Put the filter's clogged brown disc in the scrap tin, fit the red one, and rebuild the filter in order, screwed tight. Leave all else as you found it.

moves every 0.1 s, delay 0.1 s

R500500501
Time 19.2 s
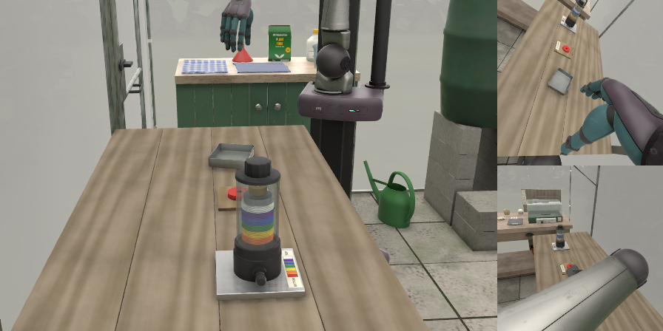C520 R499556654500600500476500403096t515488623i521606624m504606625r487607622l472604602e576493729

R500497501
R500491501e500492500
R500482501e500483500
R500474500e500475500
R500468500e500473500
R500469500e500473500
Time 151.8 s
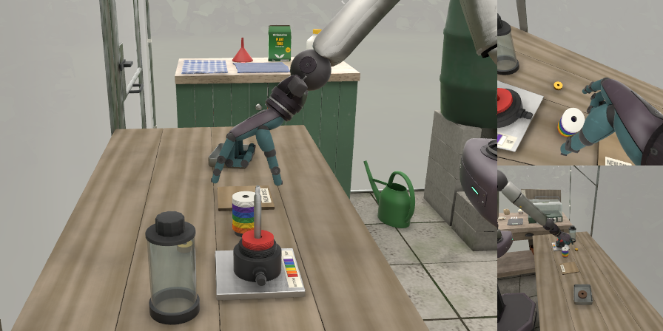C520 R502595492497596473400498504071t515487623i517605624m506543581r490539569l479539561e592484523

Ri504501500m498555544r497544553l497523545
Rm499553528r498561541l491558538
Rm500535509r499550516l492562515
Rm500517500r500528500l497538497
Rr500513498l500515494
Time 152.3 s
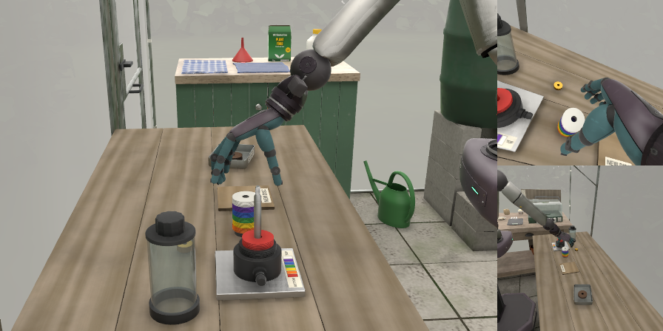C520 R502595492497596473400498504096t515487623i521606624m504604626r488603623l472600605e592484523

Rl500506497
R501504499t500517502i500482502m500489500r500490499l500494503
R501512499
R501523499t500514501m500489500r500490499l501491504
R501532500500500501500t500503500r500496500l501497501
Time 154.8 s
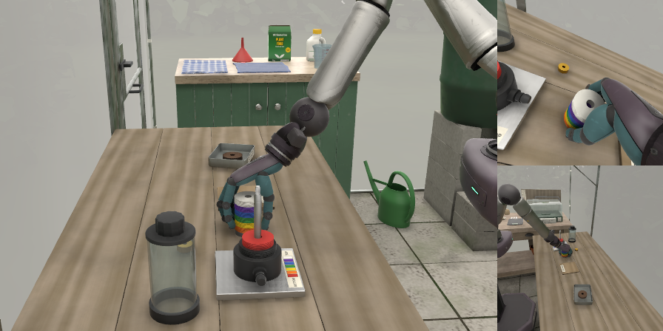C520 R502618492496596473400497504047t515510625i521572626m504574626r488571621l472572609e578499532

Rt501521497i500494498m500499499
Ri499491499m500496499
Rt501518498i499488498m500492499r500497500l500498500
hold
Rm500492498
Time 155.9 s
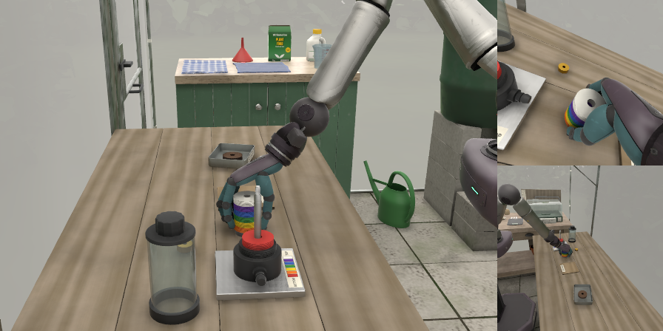C520 R502616492496596473400497503045t515514624i521574626m503575625r488567621l472569609e581496531

R502454500500494500500
R501454500500494500500
R500454501500494500500
R500454500500494500500
R501454499499494500500
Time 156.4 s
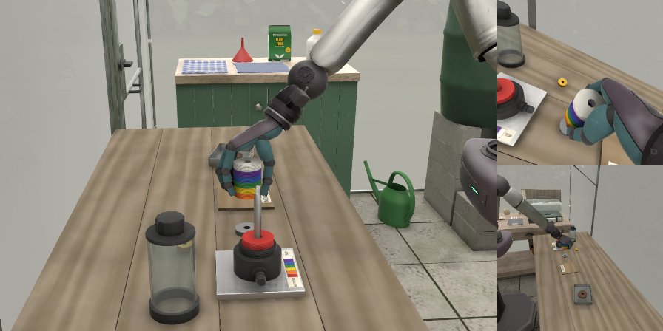C520 R502596492499596473400497495045t515514624i521574626m503575625r488567621l472569609e593487529

R501457497499494500500
R502461493500494500500
R503465483500494500500
R505470472500494500500
R506477456500494500500
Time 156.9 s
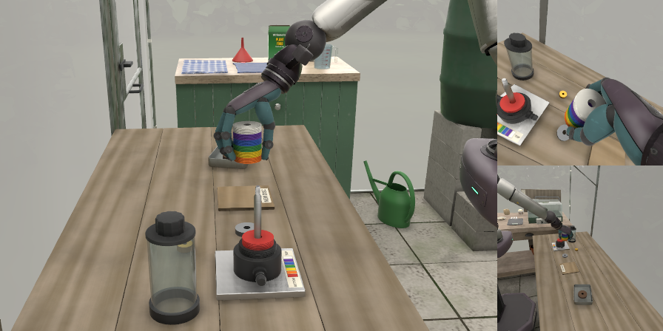C520 R503579488501596472401497486045t515514624i521574626m503575625r488567621l472569609e601481525

R508484443500494500500
R509490434500494500500
R510494433499494500500
R509499438499494500500
R508505447500494500500
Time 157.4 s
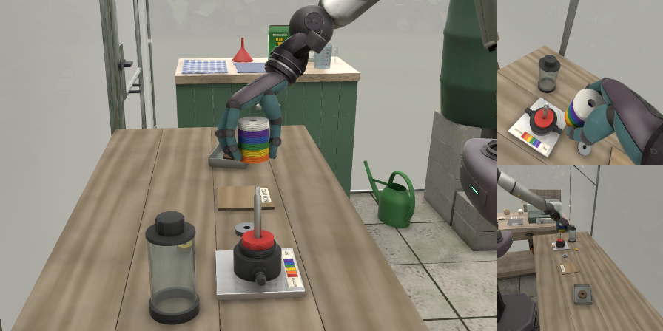C520 R506574461504596472403497476045t515514624i521574626m503575625r488567621l472569609e598477512

R506506465500496500500
hold
hold
hold
hold
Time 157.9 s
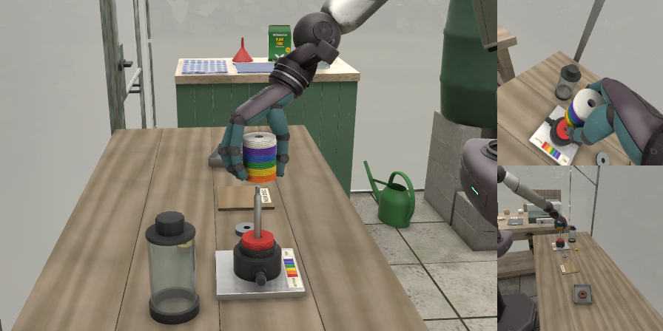C520 R507576452505596473404497473045t515514624i521574626m503575625r488567621l472569609e596477508

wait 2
R500503500501500501500
R499508499502500501500
R499513499
R500517499
R501519501501500500500
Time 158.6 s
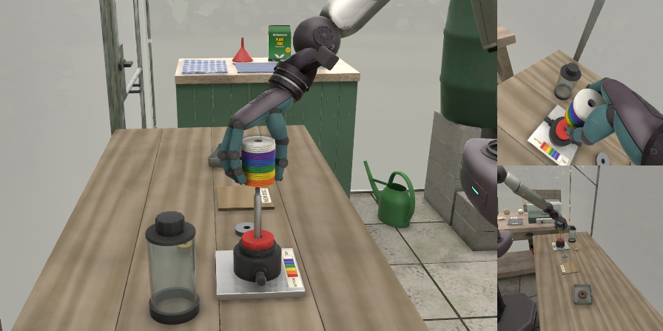C520 R507579451504597474404497473045t515514624i521574626m503575625r488567621l472569609e593478507

R502521501
R501527501t500518497m501493498
R501534500
R501539501
R501539500
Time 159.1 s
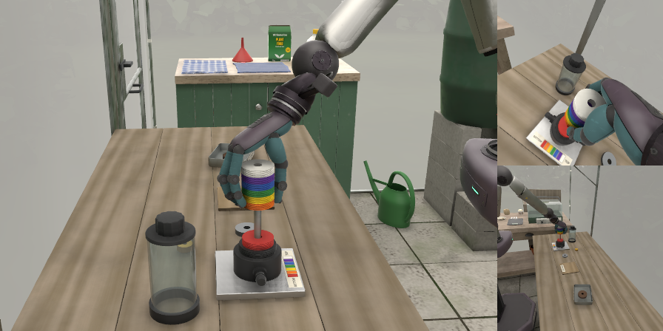C520 R507591451505597475404498473045t515514624i521574626m504575625r488567621l472569609e584482507

R502532501
R502522500
R502511501
Rt500514498i499491498m501495499
R501500501t500505500i500497500m500498500
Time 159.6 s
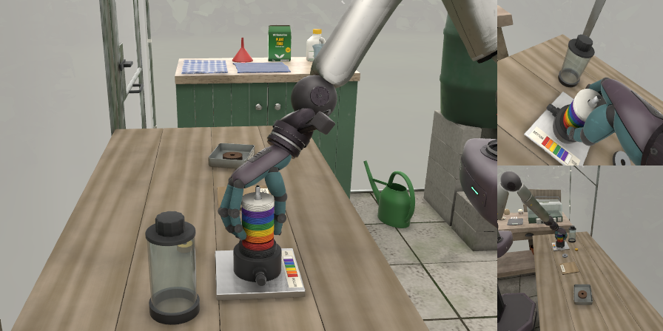C520 R507602451505597475404497473045t515514624i521573626m504575625r488567621l472569609e578487508

Rt500499500i500501500m500501500r500501500l500501500
Rt500497500i500503500m500503500r500504500l500504500
Rt500495500i500505500m500505500r500506500l500506500
Rt501489499i500515499m500513499r500515501l500520500
Rt501493500i500512500m500511500r500516500
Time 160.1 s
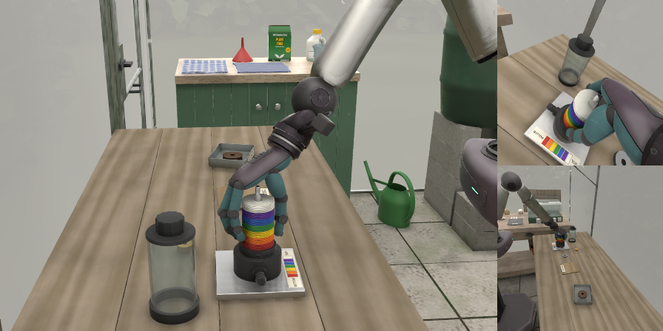C520 R507602451505597475404497473054t515509625i521578626m504579626r488572622l472575610e578487508

Rt500497500m500507500r500514500
Rt500501500i500501500
Rt500502500
hold
hold
R501481501500502500500
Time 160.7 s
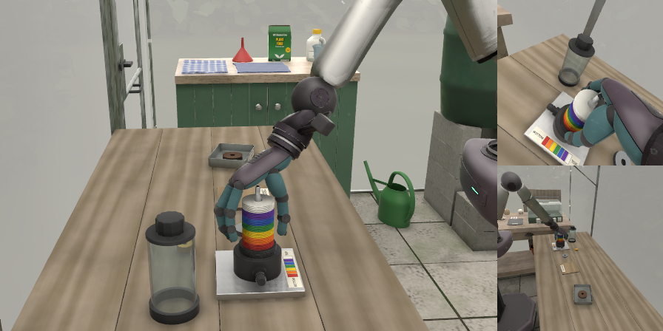C520 R507602451505597475404497473068t515505624i521588625m504589626r488589622l472589609e578487508

R501464501500503500500
R501449500500504501500
R502446500500505500500
R501446501500505500500
R501449502500505500500
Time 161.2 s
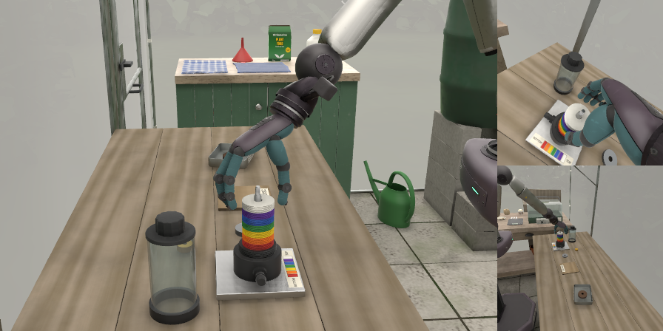C520 R507583451503597475402497478068t515505624i521588625m504589626r488589622l472589609e592477502

R501456507501504500500
R500465515502505500500t500504500i500496500m500496500r500496500l500498500
R498480529505505500500t500506500i500498500m500499499l500498500
R496494541507505500500t500503500i500497500m500496500
R495508553510505500500t500506500i500497500m500498500
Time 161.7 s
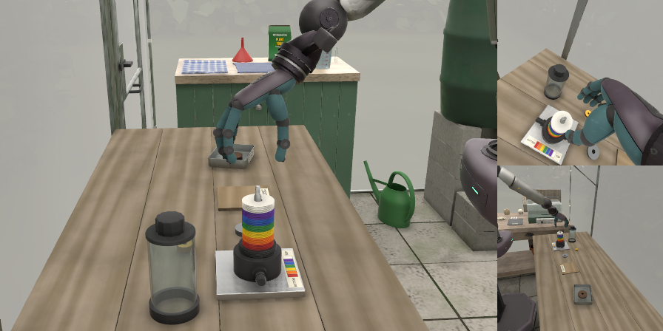C520 R506571459501598480401498485061t515510624i521586625m504586625r488585622l473584611e603472499

R494518560511504501500t500499500i500499500
R494525563512505501500t500499500
R494529560511505500500
R496533550510505500500
R497537537508505500500
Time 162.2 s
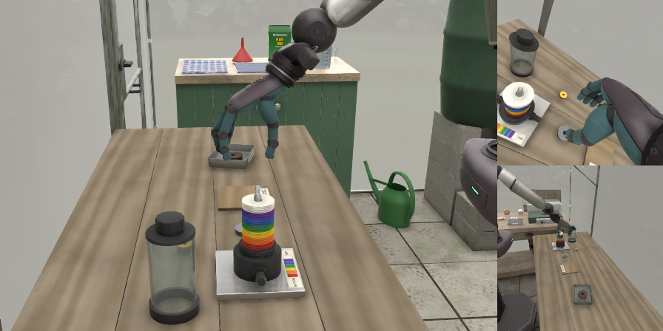C520 R503581485500600495400499492059t515510624i521584625m504585625r488585622l473583611e598474500

R499543523505505500500
R500546513503505500500
R500549506501505500500
R501551503501504500500
R501553501500504500500
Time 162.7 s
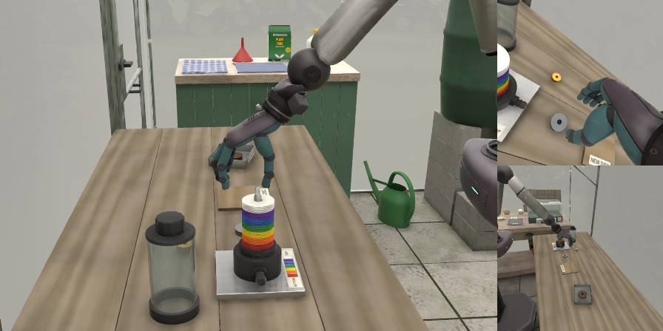C520 R502601491500600500400500499059t515510624i521584625m504585625r488585622l473583611e584480496

R502550501500504500500
R501535500500504501500
hold
R501504500
hold
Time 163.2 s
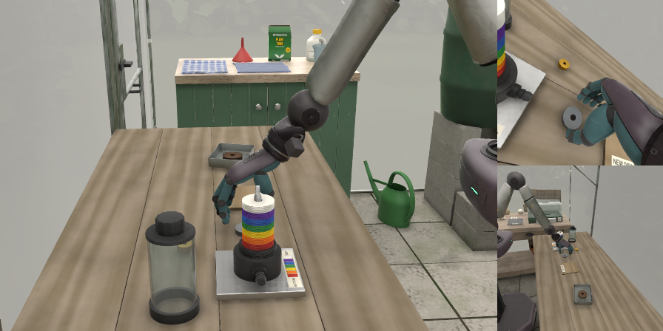C520 R502615491500600500400500504059t515510624i521584625m504585625r488585622l473583611e574487492

hold
R502505501
R503511501
R503514501500500499500
R502513501
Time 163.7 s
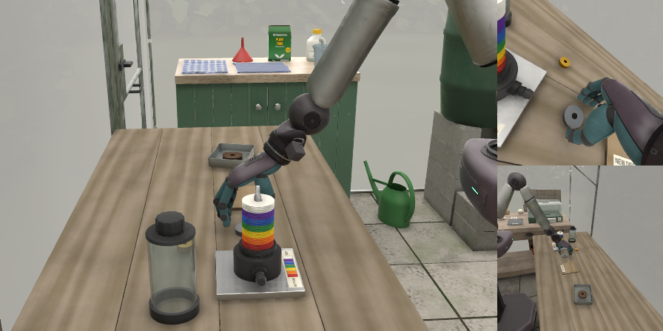C520 R503618492500600500400500504059t515510624i521584625m504585625r488585622l473583611e572488492

R501508500
hold
hold
Rt500505500i500495500m500495500r500495500l499503498
R501500501l499503498
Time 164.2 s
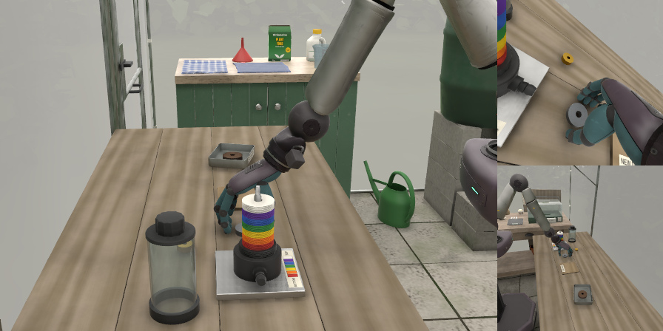C520 R503620491500600500400500504055t515512624i521582625m504582625r488582622l473583611e570490491

Rt500505500i500495500m500495500r500495500l499503498
Rt500504500i500495500m500495500r500495500l499503498
Rt500504500i500495500m500495500r500495500l499503498
Rt500504500i500495500m500495500r500495500l499503498
Rt500504500i500495500m500495500r500494500l499508498
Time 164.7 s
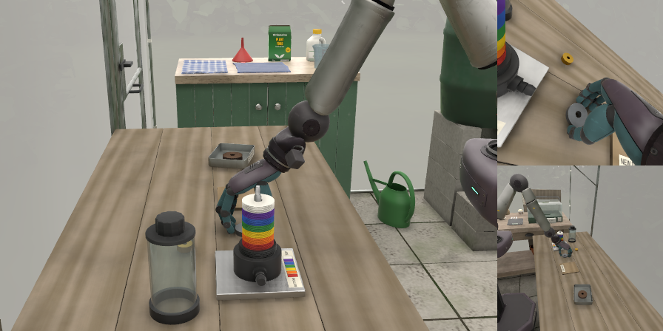C520 R503620492500600500400500504043t515517624i521577626m504575625r488575622l473582611e570490491

Rt500504500i500495500m500495500r500494500
Rt500499500i500494500m500501500r500494500
Ri500494500m500501500r500494500
Rt500503500i500498500m500499500r500498500
Rt500510499i500497499m500496499
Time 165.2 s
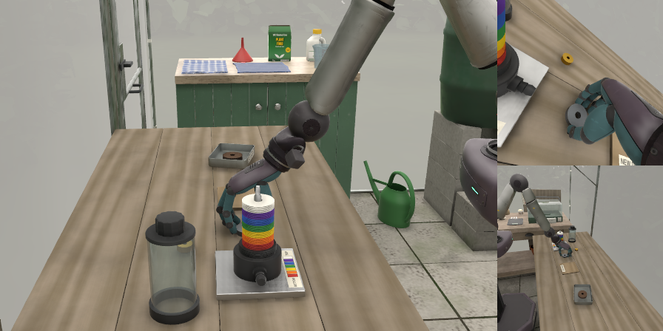C520 R503620492500600500400500504041t515517625i521572626m504575626r488566622l472590609e570490491

Rt501516498i500494499m500495499
Rt501516497i500493498m500495499
Ri500491498m500494499r500499500
hold
hold
R501484500500497500500
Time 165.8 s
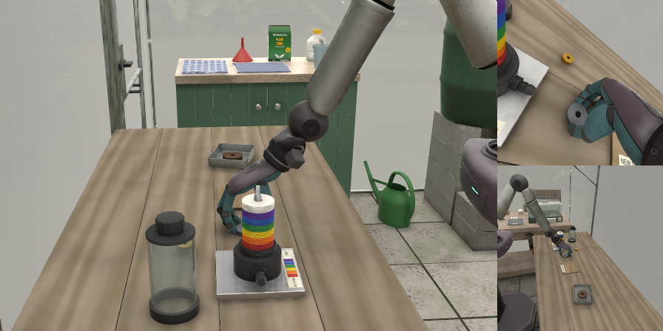C520 R503620492500600500400500504037t516520624i522572625m504574626r488566622l472590609e570490491

R501467500500495500500
R501453501500494501500
R501449502500494500500
R501450501500493500500
R500450501500493500500
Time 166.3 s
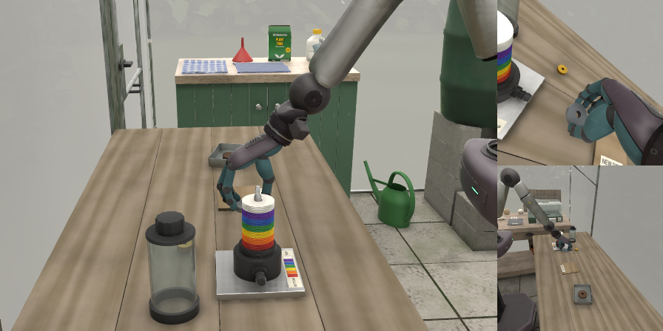C520 R503601492500600500400500495037t516520624i522572625m504574626r488566622l472590609e583481499

R501451500500493500500
R501452498500493500500
R502456493500493500500
R503461486500494500500
R505469471500493500500
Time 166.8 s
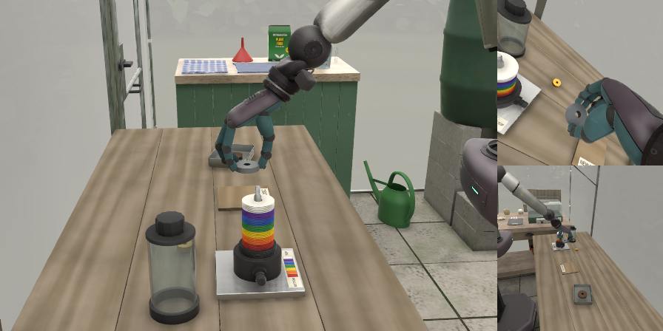C520 R503584490500600501401500486037t516520624i522572625m504574626r488566622l472590609e597475505

R507475454499493500500
R508483439499493500500
R509488429500493500500
R510493425500493500500
R510494427500493500500
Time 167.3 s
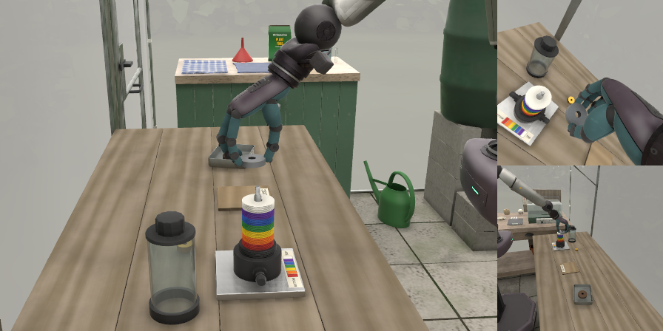C520 R506576465500600500403500476037t516520624i522572625m504574626r488566622l472590609e600473495

R508496449
R505497474
hold
hold
hold
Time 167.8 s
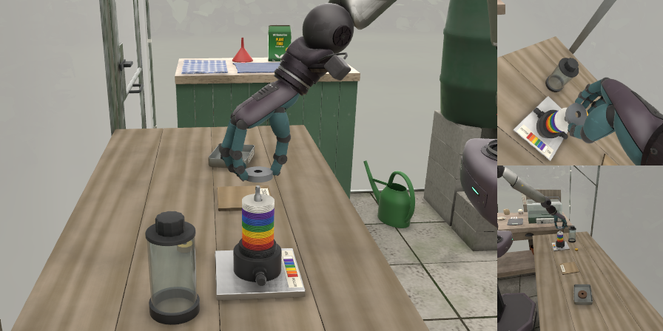C520 R507575451500600500404500472037t516520624i522572625m504574626r488566622l472590609e600473490

hold
hold
R501505501
R501511502
R502518502
R502520501
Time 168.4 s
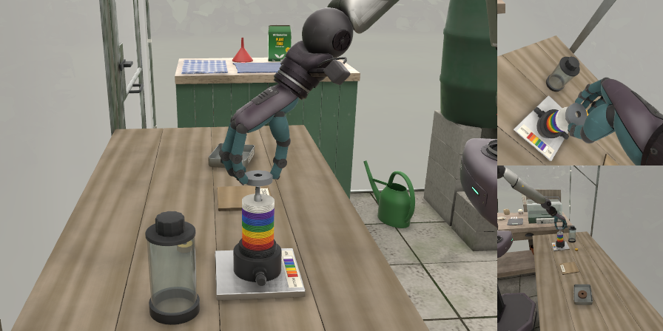C520 R507579451500600500404500472037t516520624i522572625m504574626r488566622l472590609e598473489

R501519501
R501516500
R502510501
R502505501t501511498i499493499m501495499
Rt500504500i500498500m500498500
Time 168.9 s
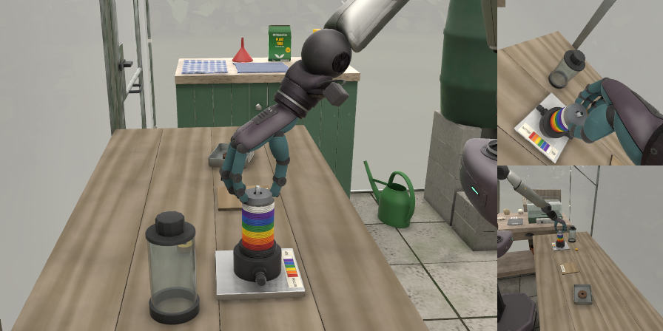C520 R507585452500600500404500472038t515520624i522573625m504574626r488566622l472590609e595475487

Rt500499500i500501500m500501500r500501500l500501500
Rt500497500i500503500m500503500r500504500l500503499
R501499501t500495500i500505500m500505500r500506500l500505498
Rt500489500i500511500m500511500r500514500l500508497
Rt500492500i500509500m500508500r500514500l500504498
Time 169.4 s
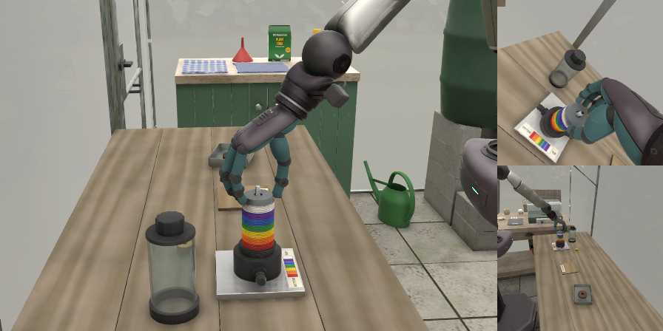C520 R507585452500600500404500472051t515514625i522579626m504580626r488574622l472595607e594475487

Rm500504499r500511500l500499500
Ri499501500l500495502
Rl500493503
Rl500493502
hold
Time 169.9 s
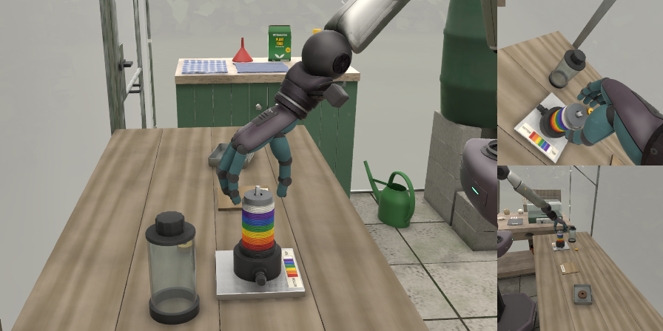C520 R507585452500600500404500472060t515509625i521584626m504584625r488585622l472589609e594475487

hold
hold
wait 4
R499482503500494500500
R496467505500488500500t500504500i500496500m500495500r500495500l500495500
R484464514500483500500
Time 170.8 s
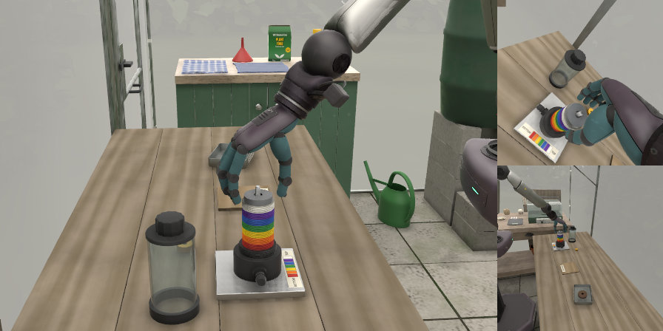C520 R507583452500600500405501469060t515509625i521584626m504584625r488585622l472587609e596474492

R471475522500482500500t500504500i500496500m500495500r500495499l500495500
R456490531499482500500t500504500i500496500m500497500r500497499l500497500
R446500536499482500500t500504500r500498500
R443508539499482501500
R446514538499482501500
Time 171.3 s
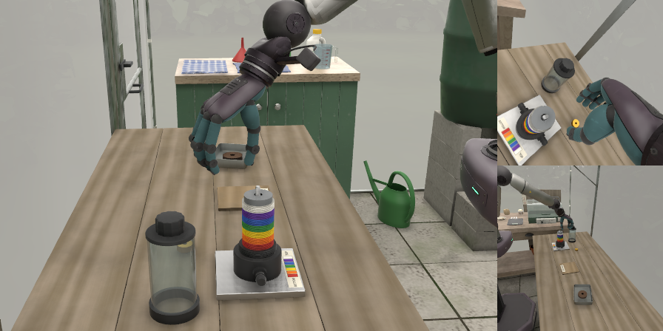C520 R491575462501600500417501445047t515515625i521578626m504578625r488578622l472580609e582486514

R457523531499482501500
R470531523500483500500
R483541513500483500500
R492547506500483501500
R498552502500482501500
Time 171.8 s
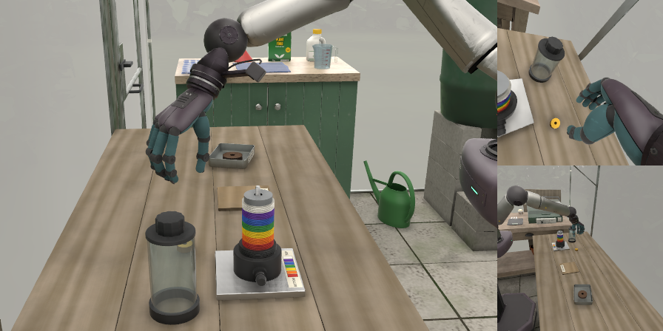C520 R476588473501600500434500425046t515516625i521578626m504578625r488578622l472580609e567507528

R500554501500482501500
R501555501500482500500e479551513
R502553501500483500500e481550510
R502537500500488500500
R502518500
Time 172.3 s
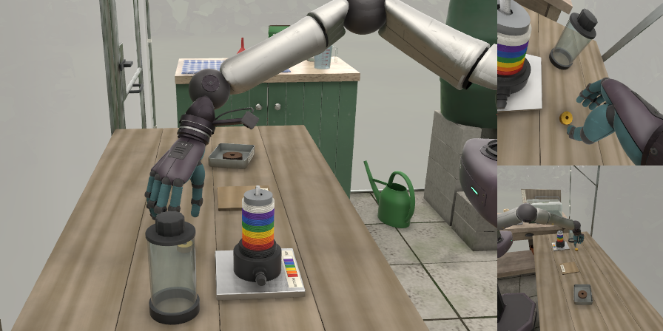C520 R475611474500600500455500410046t515516625i521578626m504578625r488578622l472580609e559527533

R501504500
hold
hold
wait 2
R501499499
hold
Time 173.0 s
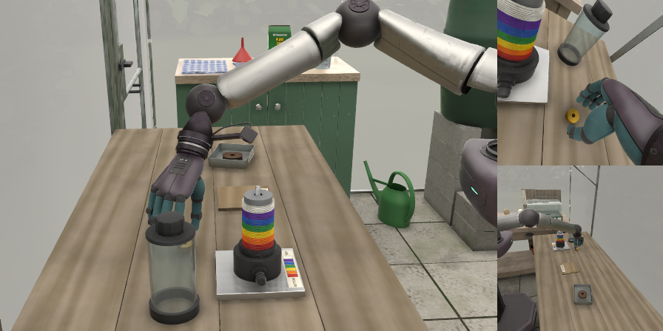C520 R475614474500600500458500409046t515516625i521578626m504578625r488578622l472580609e558528533

hold
hold
R501506500
R501513499
R501517499
R501516499
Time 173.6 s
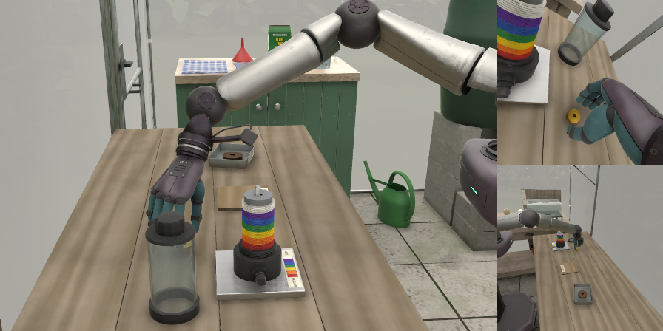C520 R475616473500600500458500409046t515516625i521578626m504578625r488578622l472580609e557530533

R501510500
hold
hold
Rt500505500i500494500m500495500r500495500l500495500
hold
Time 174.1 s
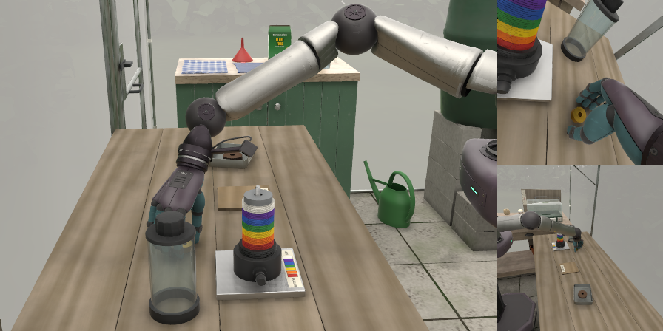C520 R475620473500600500458500409046t515516625i521577626m504577625r488578622l472580609e557531533

Ri500494500m500495500r500495500l500495500
Rt500504500i500493500m500495500r500495500l500495500
Rt500505500i500494500m500495500r500495500l500495500
Ri500493500m500495500r500495500l500495500
Rt499505500i500493500m500495500r500495500l500495500
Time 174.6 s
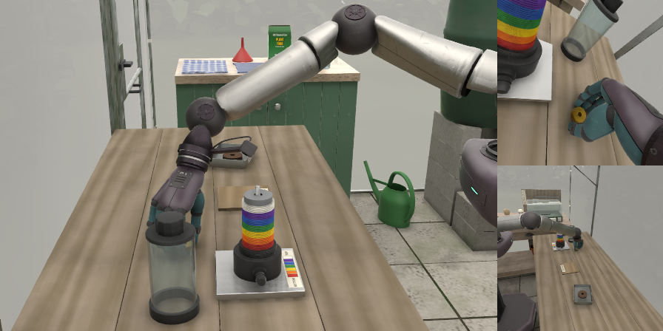C520 R475620473500600500458500409029t516524625i521567626m504569625r488569622l472571609e557531533

Rt499505500i500493500m500495500r500495500l501495500
Rt500501499i500498499m500495500r500495500l501495500
Rt501503499i500495499m500499500r500492500l500493500
Rt501512497i500492498m500499499l500493500
Rt501520495i500489497m501498498
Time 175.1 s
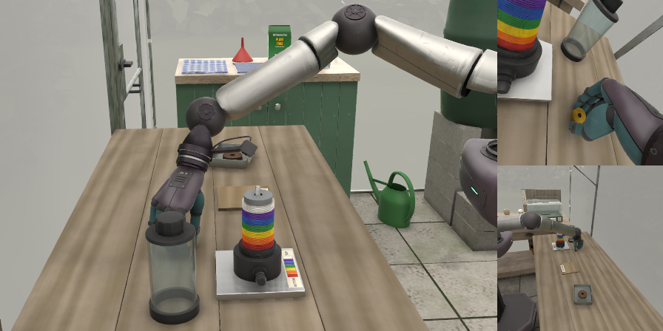C520 R475620473500600500458500409024t515524625i521563626m504564626r488559622l472562609e557531533

Rt502524493i499487495m501495498l500498500
Rt503522494i499486495
Rt503518495i499487496
Rt503514496i500489497m500495498
Rt503515496
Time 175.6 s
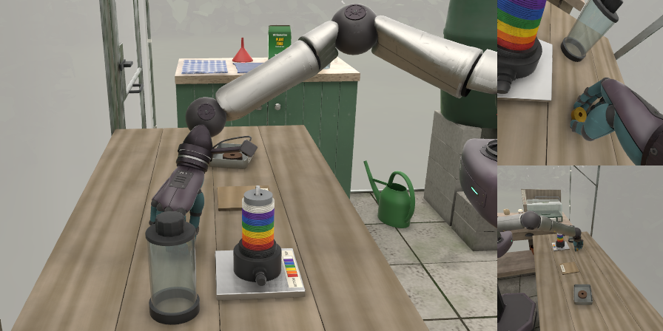C520 R475620473500600500458500409022t514527624i521563626m504565625r488557622l472559609e557531533

hold
R501497500500499500500
R501483500500491500500
R501467501500481500500
R501455501500474500500
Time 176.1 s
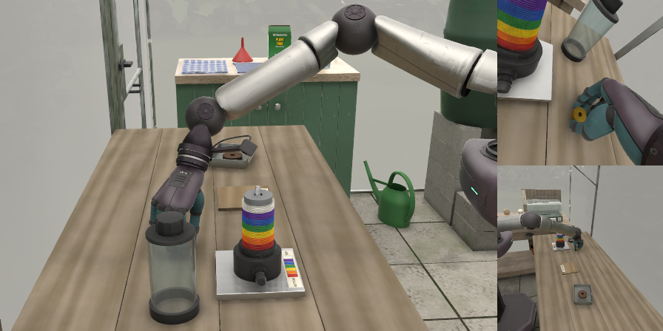C520 R475617473500600500463500407022t514527624i522563626m504565625r488557622l472559609e557531532

R502451501500472500500t504516496
R501450501500471500500t504518495i498487496m500495498
R501450500500471500500t504520494m500494498
R502451500500471500500t503521494i499486495
R503453499500471500500
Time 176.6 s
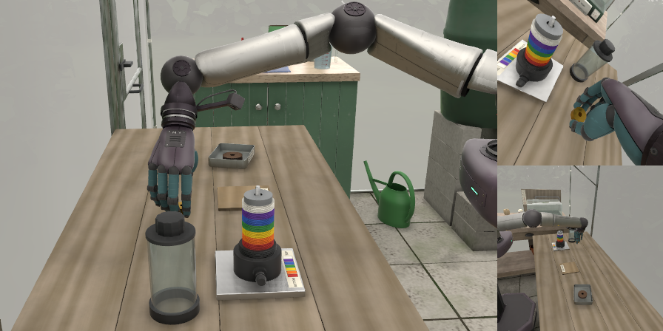C520 R475597474500600500504500400021t515527624i521563626m504565625r488557622l472559609e553530525

R507456497500471499500i499485495
R512461494500469499500m501493498r500499500l500499500
R525466485500462499500
R537471477500455500500
R551478468500449500500e498487479
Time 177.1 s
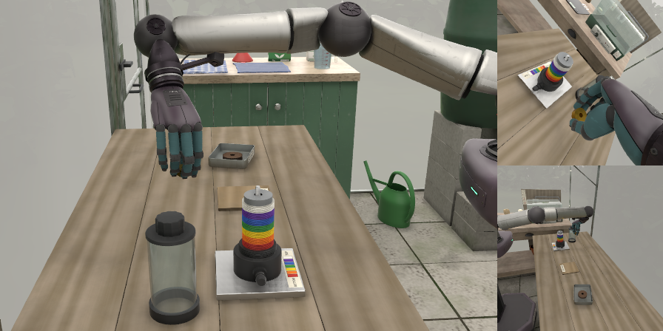C520 R480580470500600499550500414019t516528624i521561626m504565625r488556622l472558609e548528512

R559484463501447500500e501484484
R564489460501446499500
R562491462501448500500
R545494473500463499500
hold
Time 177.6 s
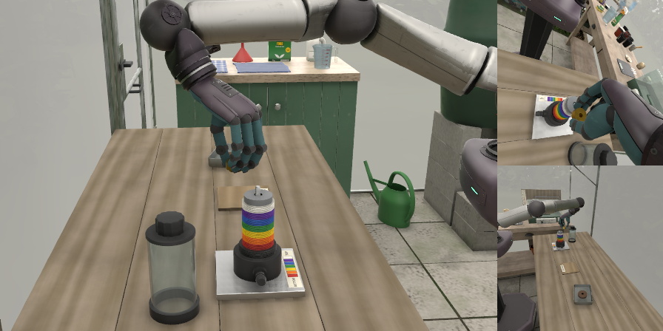C520 R504573455500600500596500473019t516528624i521561626m504565625r488556622l472558609e550520506

R508499497500494499500
Rt501517495i500489496m500493497
Rt500514496i500490497m500494497
hold
Rm500494498
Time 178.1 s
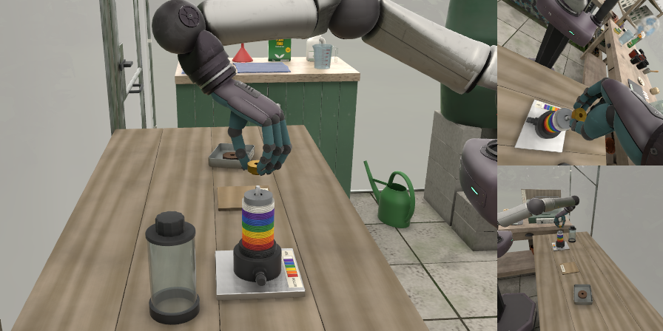C520 R507573452501600500599499483019t515528624i522561626m504565625r488556622l472558609e550520505

Ri499491497
R502500502
hold
hold
hold
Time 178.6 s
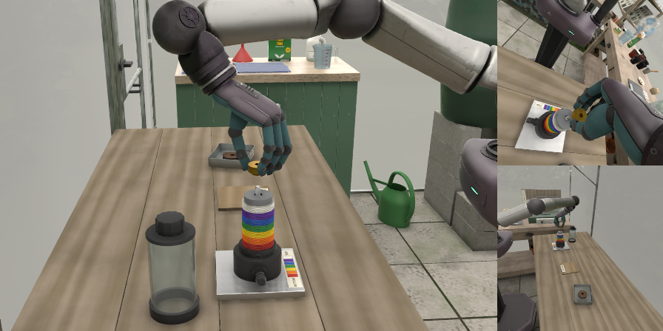C520 R507573453501600500599499483019t515528624i521561626m504565625r488556622l472558609e550520506

hold
R502506502
R502514504
R502517505
R502515504
R501512502
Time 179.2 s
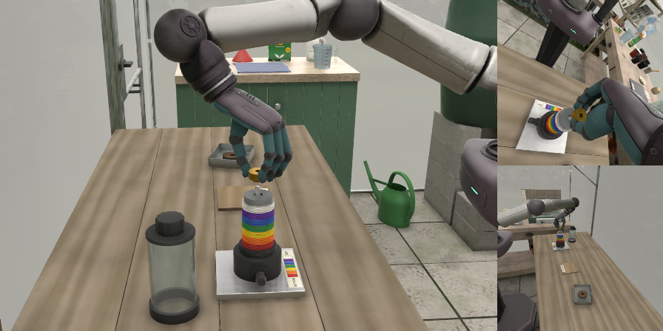C520 R508578454501600500599499483019t515528624i521561626m504565625r488556622l472558609e550521507

R501511501
R501507501
hold
hold
R502499501
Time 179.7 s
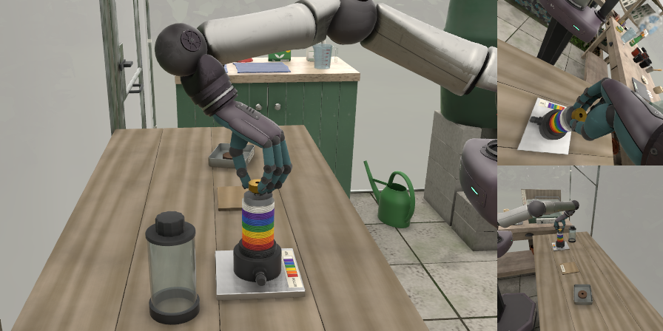C520 R508581454501600500599499483019t515528624i521561626m504564625r488556622l472558609e549523507

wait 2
R502499500500525501500
R503499500500550501500
R504499499500570501500t502516496m501493497e530480554
R504499498499575500500t503518495i499490497e539473554
R503499497499576500500t504519495i499489497m500492497
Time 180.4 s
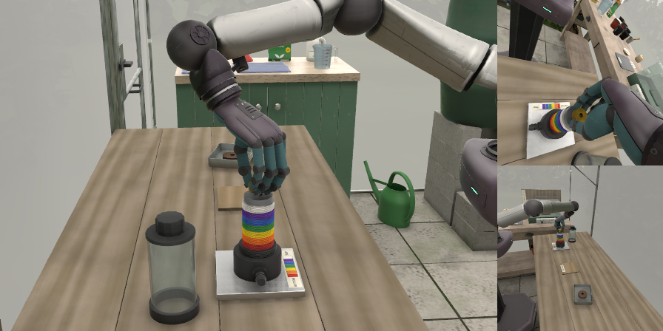C520 R508582453499600501575501434019t514528624i521561626m504564625r488556622l472558609e558516522

R502499497499576500500t504520494
R501499497499576500500
R501499497499576501500i499488496
R500500497499575501500
R500500497500572501500
